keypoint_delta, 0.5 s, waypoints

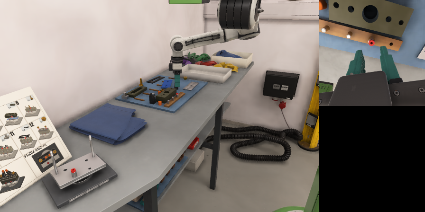R 87 444 1238, 0 100 -1, 7 1 100, 31. Base. Camera 1397, -1 42 91, 100 3 0

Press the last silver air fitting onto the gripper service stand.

R500511498500500502500499502
